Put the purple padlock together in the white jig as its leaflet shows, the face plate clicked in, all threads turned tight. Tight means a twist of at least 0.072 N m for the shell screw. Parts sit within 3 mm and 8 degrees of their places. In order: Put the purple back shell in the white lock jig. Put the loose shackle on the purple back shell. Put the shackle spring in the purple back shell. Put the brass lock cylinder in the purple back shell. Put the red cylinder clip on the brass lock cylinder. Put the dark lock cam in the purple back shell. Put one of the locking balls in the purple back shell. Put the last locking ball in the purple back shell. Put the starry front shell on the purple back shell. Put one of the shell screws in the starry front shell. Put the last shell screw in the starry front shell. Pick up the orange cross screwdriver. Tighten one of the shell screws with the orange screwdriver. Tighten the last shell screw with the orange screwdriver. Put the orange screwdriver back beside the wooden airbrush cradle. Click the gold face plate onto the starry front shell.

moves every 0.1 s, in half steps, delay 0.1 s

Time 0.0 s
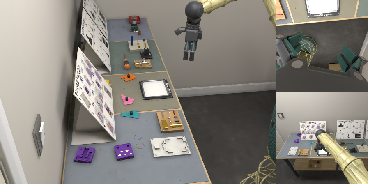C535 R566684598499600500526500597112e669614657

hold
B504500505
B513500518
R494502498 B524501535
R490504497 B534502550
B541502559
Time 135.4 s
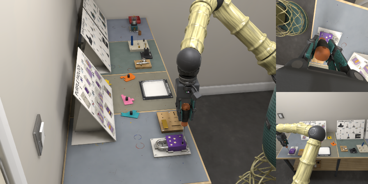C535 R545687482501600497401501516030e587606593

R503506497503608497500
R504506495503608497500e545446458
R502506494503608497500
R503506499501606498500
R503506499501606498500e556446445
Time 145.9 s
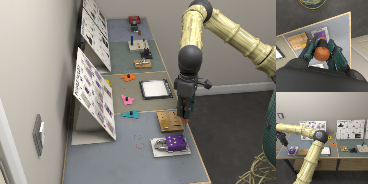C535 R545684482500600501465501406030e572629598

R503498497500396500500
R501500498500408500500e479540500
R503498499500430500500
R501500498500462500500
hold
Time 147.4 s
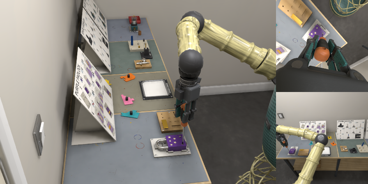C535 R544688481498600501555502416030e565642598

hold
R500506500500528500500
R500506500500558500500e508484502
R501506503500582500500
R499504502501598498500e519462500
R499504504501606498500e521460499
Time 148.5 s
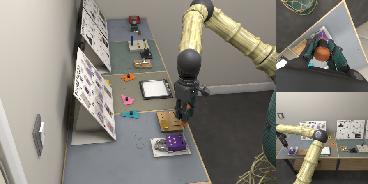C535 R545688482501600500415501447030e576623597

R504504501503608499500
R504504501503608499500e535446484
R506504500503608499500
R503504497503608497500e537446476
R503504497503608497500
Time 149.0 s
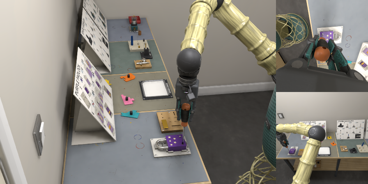C535 R545688482501600498410502545030e586609593

R504504495503608497500e541444469
R506504496503608499500
R505504497501602498500e548446463
R503504497501578498500
R501504496501550498500e520478477
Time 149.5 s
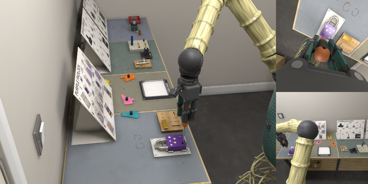C535 R546688481500600497477503597031e596596586

R501504496501538498500
R501504496501536498500
R501504496501534498500
R501504496501540498500e517484480
R499504497499566497500
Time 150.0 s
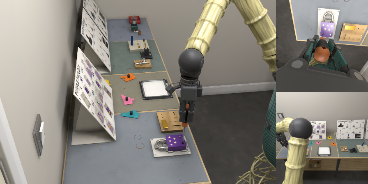C535 R546688481500600498518502598030e603589578

R501504498498592499500e549460446
R500504494502604501500
R497504495503604499500e561458421
R499504496502592501500
R497504497502572501500e543476445
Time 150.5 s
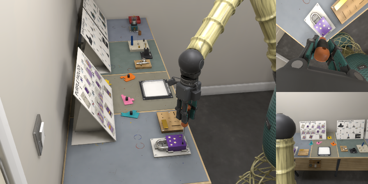C535 R545688480499600498588502547031e618578561

R499496497502532501500
R497488501500492500500
R501486503499460502500
R506490502499438502500
R504494499500414500500e445532566
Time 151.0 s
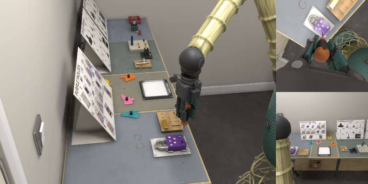C535 R546686480498600498586503552030e619578561

R498498499499394497500
R498500506498386499500e429554576
R501498504498386499500
R504496501500386500500e437560559
R502498501500386500500
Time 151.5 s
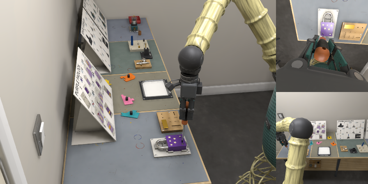C535 R546685481500600498491502600030e599593583

R498500506498386499500e441564546
R499498504498386499500e443564540
R500500500500386500500e448562531
R500500500500386500500
R498498499500388500500e457558522
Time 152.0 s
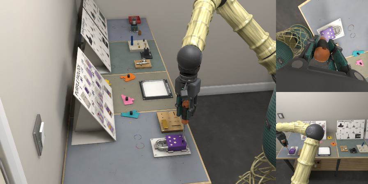C535 R545685482502600499408502538030e585609593

R501498503497390501500
R498500499500392500500e462556515
R499498497500390500500
R499500497500390500500e467552506
R499498497500392500500
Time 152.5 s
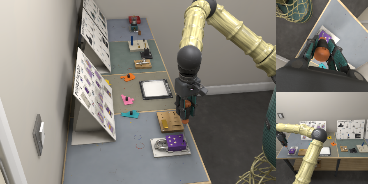C535 R545684482501600501421502439030e575624597

R498498499498392499500e471550505
R499498497498390499500e471552505
R503500499499390502500e473550504
R503500499499392502500
R501498496500400500500e479542500
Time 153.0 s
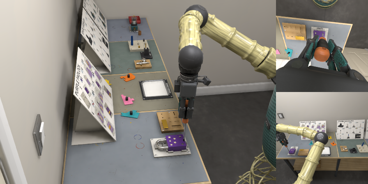C535 R545684482499600501502501400030e569635598

R503498499500412500500
R503500499500438500500
R503498499500472500500
Re496506499
hold
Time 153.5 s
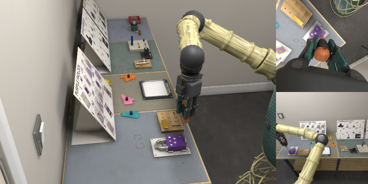C535 R545684482499600501555502417030e566642598

hold
R495506496
R494510494499500502500
R496514494
R499514497
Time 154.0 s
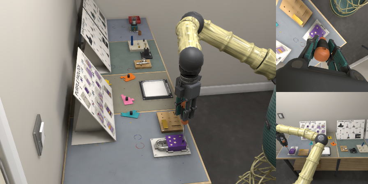C535 R544686481498600501555502417030e565643598

R500514500
R500512500
R500506500
hold
hold
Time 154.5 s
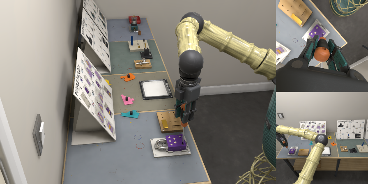C535 R544688481498600501555502417030e565644598

R499506502498536499500e503496503
R499506502500572500500e508484502
R501506503500590500500
R501506503500596500500e519462500
R499506504501600498500
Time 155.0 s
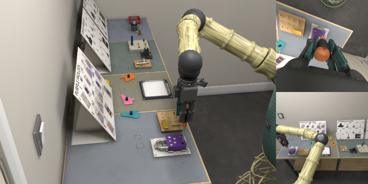C535 R544688481499600501505501400030e567640598

R499506502501602498500e520460496
R500506500503602499500e519460494
R504506501502602501500e523456493
R504506501502600501500e525456495
R504506501502596501500
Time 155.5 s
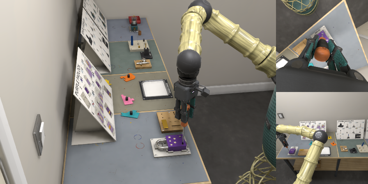C535 R545688482501600501416501445030e574626597

R502506501503582499500e522462490
R502506501503566499500
R502506501503556499500e515476492
R503506499503556499500
R503506499503556499500
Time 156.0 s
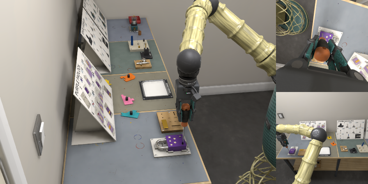C535 R545688482501600500400501500030e578619596

R504506501501554498500e515476492
R502506501501540498500
R500500500500486500500
hold
hold
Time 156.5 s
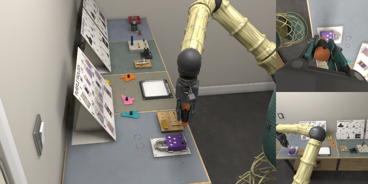C535 R545688482501600499402501520030e581615595

hold
hold
R497496495503500499500
R495492496503500497500
R497486497
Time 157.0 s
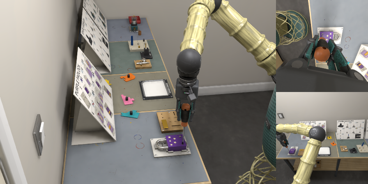C535 R545688482502600500402502520030e581614594

R501482496502496501500
R500482500500478500500
R498486499500452500500e485524508
R497492503500426500500e475540513
R498498506500408500500e472546516
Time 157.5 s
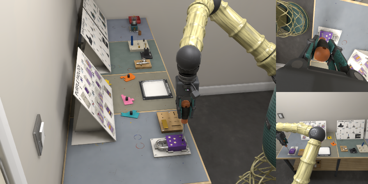C535 R544683482502600502401502486030e578618595

R500500513498402499500
R501500517500400500500e476548524
R499500523500398500500e477552526
R497502522501398498500e479550525
R497502522501400498500e483548526
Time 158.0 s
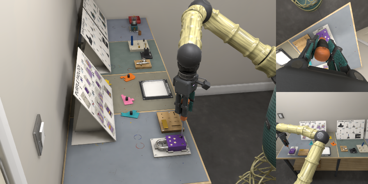C535 R544684487500600503455502411030e572631601

R501502523500400500500e485546527
R501502523498398499500e486546525
R498500518499402497500e487544521
R498500512501418498500e488536511
R502500507500438500500e492526506
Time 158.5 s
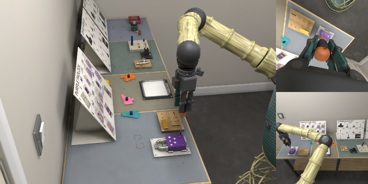C535 R544684492499600501535502407030e569641607

R501500503500466500500
hold
hold
hold
hold
hold
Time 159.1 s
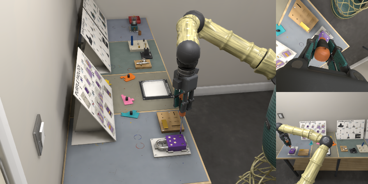C535 R544684493499600501555502416030e568645608

R501502496
R497506495501500498500
R497510495
R499512497
R500514500
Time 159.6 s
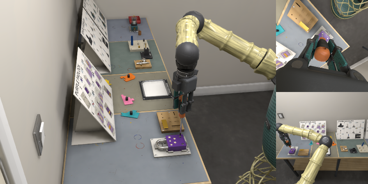C535 R543686492500600502555502416030e568646607

R502512501
R500508500
hold
hold
R500506500500528500500e501500503
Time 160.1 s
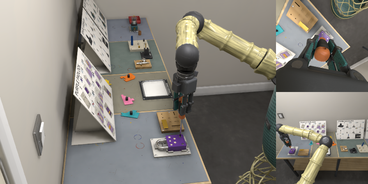C535 R543687492499600501555501416030e567646607

R499506502500558500500
R499506502500582500500e513474504
R501506503500598500500
R501504504500606500500e520460502
R501504504500608500500
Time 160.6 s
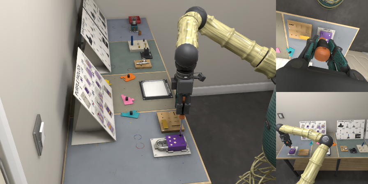C535 R543687493500600500480500402030e572638608

R499504502503608499500e521458499
R499504502503608499500
R504506501502608501500e525454493
R504506499504608501500
R502506501503608499500e527450488
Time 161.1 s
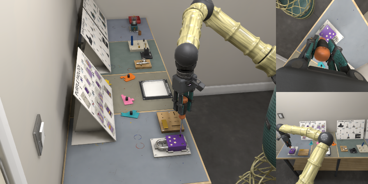C535 R544687493500600499410500456030e577629608

R502506501503608499500e527452488
R504506501503606499500
R504506499503608499500e534448479
R503506497503608499500
R503506497503608499500e535446471
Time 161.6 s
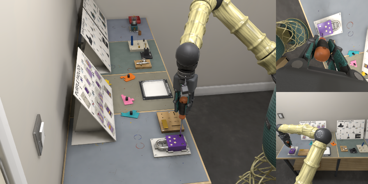C535 R544687493500600499421501562030e588611603

R501506496503608499500
R501506496503606499500e540444462
R501506496503608499500
R503506497502608501500e546444454
R503506497502608501500
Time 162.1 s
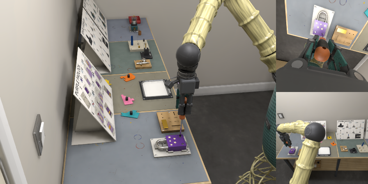C535 R545687492499600499512501599030e599596593

R499506496503608499500e548446442
R497506495503608499500
R496506499503604499500e549450432
R498506499502592501500
R497504501502572501500e538470449
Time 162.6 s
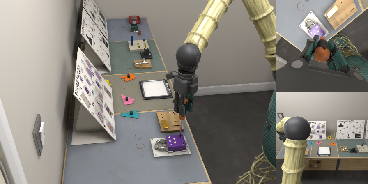C535 R544687491499600499589501546030e613582577

R499498502502532501500
R502490501502492501500
R502486501502460501500
R500488500501438498500e466526541
R500496500501414498500e449542561
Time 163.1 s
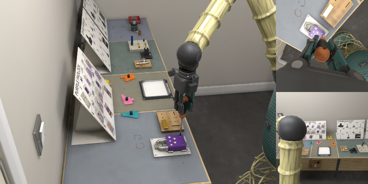C535 R545685491499600500582501557030e612583580

R503500503500394500500
R503498505498386499500e443558566
R501496503499386497500
R500500500501386498500e443564551
R502500501500386500500
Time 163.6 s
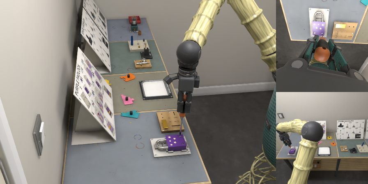C535 R545685492500600500502500600030e600595593

R501500504498386499500e451564541
R499498502499386497500
R499500502500388500500e455562528
R500500500500390500500
R500500500500392500500e463556517
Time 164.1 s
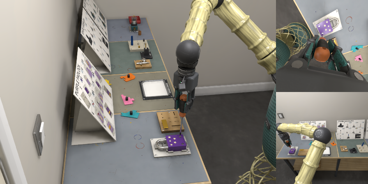C535 R545685493500600500408500540030e585615605

R499498502498390499500
R498500499501390498500e467554512
R496498499501390498500
R499500497500392500500e469550505
R501500498500392500500
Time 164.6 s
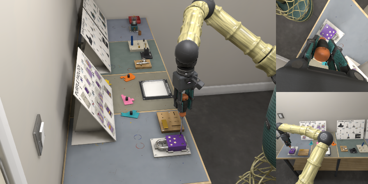C535 R544684493501600500419501441030e576629608

R502500501500392500500e473548504
R500498500498390499500
R500500500498392499500e475548500
R501498498500394500500
R501500496500400500500e479540493
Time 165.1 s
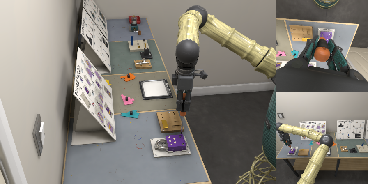C535 R544684493500600501508501400030e570641609

R503498497500412500500
R502500501500434500500e487528496
R500498500500466500500
R501500498
hold
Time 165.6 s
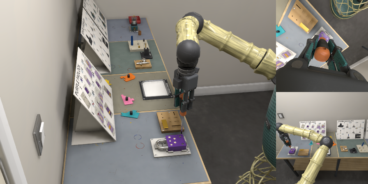C535 R544684493500600501554501416030e567647608

hold
R495502496
R492508493
R494512494
R499512497
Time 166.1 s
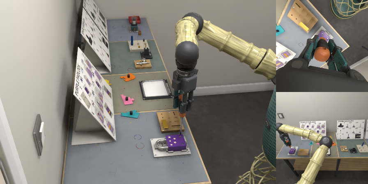C535 R543686492500600501554501416030e567648607

R500512500
R500512500
R501508498
hold
hold
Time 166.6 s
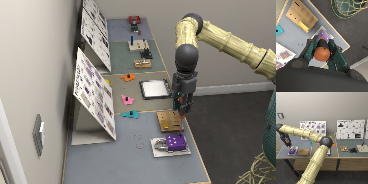C535 R543687492499600501554501416030e566648607

R501506498500498500500
hold
R501506498500500500500
R500506500500506500500
R500506500500528500500e501498503
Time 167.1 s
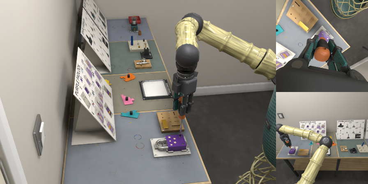C535 R543687492499600501553502415030e567648607

R500506500500554500500
R499506502500580500500e512476502
R501504503500598500500
R501504503500606500500e518462502
R499506504501608498500
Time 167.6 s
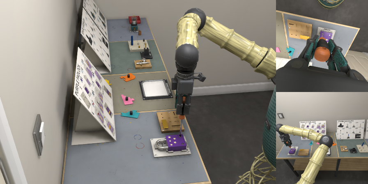C535 R543688492500600501490501400030e569642608

R499506502501608498500e521458499
R504504501502610501500e522458497
R503504503502608501500
R502506501503608499500e525452493
R502506501503608499500e525454489
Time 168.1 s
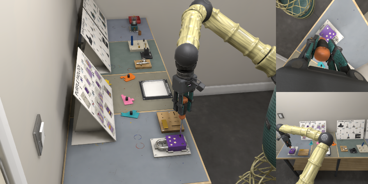C535 R544688493501600499406501466030e577628608

R504506501503608499500e529450488
R504506501503608499500e532448487
R506506500503606499500e531448481
R505506497503608499500e531448476
R506506496503608499500
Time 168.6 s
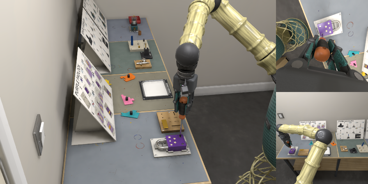C535 R545688493500600499422501562030e586614604

R503506497501608498500e535444469
R503506497501608498500
R501506496501606498500e540446462
R502506494503606499500e539450458
R500506494503608499500
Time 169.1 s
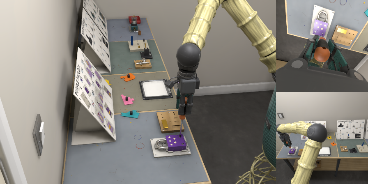C535 R545688492499600499512501599030e597598595

R499506496501608498500e547444446
R501506498500608500500
R499506497502604501500e549450438
R496506499503592499500
R496504499503572499500
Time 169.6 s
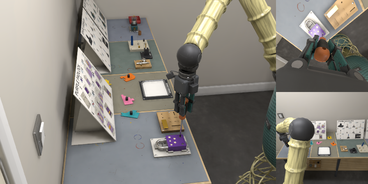C535 R544688491499600499585502553030e608587584

R500496500502532501500
R502490501502492501500e498502506
R501486503500460500500e478518529
R501492503500436500500e467528542
R504496499500414500500e454542552
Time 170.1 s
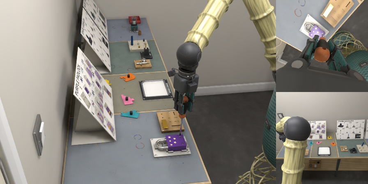C535 R544686491498600499582502558030e609586583

R503498499501396498500
R499498504499388497500e444560557
R499498504499386497500e444564555
R503498503500386500500e447564548
R502500501500386500500
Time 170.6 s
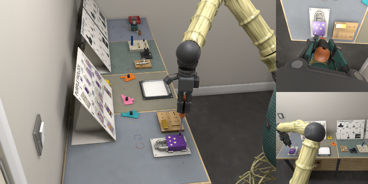C535 R545685492500600499492501600030e595601598

R501500503500386500500e453560533
R501498503500388500500
R497500503499390497500e461558523
R498500499501392498500e460560519
R499500502500392500500
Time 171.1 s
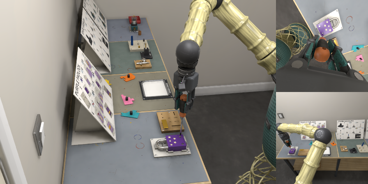C535 R545685493501600499414501551030e586614604

R499498502500390500500e467552512
R500498500500390500500
R499500497500392500500e468552507
R501500498500392500500
R500500500500392500500e472550503
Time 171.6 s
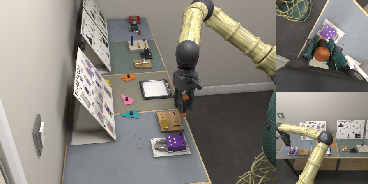C535 R544685493500600501412501452030e577628608

R499498497501390498500
R499498497501390498500e475546498
R500498500498392499500
R500500500498394499500e479544500
R501498498500400500500e478542495
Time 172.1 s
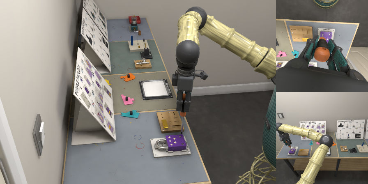C535 R544684493500600501497501400030e570641608

R501500496500412500500
R503500497500430500500e503490497
R504500499500462500500
R503498499
hold
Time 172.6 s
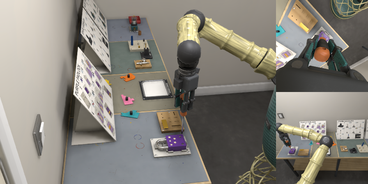C535 R545684493499600501555501416030e568645608

hold
R495502496
R491506495499500502500
R493512496
R498514499
